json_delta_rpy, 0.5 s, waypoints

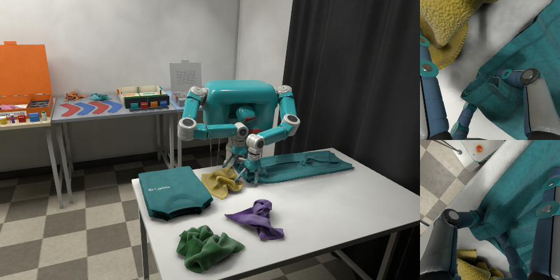R 326 -71 814, 0 0 -100, 98 21 0, 23, tips 0 -19 122, 89 0 115, 0 18 121, -89 0 115. L 493 -42 813, -1 -1 -100, -98 -20 1, 32, tips 0 21 123, 94 0 111, 0 -24 122, -96 0 108. Base. Camera 1827 -519 1615, -91 17 -39, 17 98 3

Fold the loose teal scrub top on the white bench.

{"right": {"position": {"x": 0.3, "y": -0.3, "z": -1.1}, "rotation": {"roll": 0.0, "pitch": 0.1, "yaw": 0.0}, "grip": 0.10, "thumb": {"thumb_x": 0.0, "thumb_y": 6.3, "thumb_z": -1.9}, "index": {"index_x": -4.8, "index_y": 0.0, "index_z": 3.4}, "middle": {"middle_x": 0.0, "middle_y": -6.1, "middle_z": -2.2}, "ring": {"ring_x": 0.9, "ring_y": 0.0, "ring_z": 0.5}}, "left": {"position": {"x": 1.3, "y": 0.2, "z": -2.9}, "rotation": {"roll": 0.1, "pitch": -0.2, "yaw": 0.1}, "grip": 0.00, "thumb": {"thumb_x": 0.0, "thumb_y": -19.6, "thumb_z": -9.2}, "index": {"index_x": -6.1, "index_y": 0.0, "index_z": 5.0}, "middle": {"middle_x": 0.0, "middle_y": 27.8, "middle_z": -11.7}, "ring": {"ring_x": 7.8, "ring_y": 0.0, "ring_z": 6.7}}, "base": {"forward": -0.1, "left": 0.0, "turn_left": 0.0}}
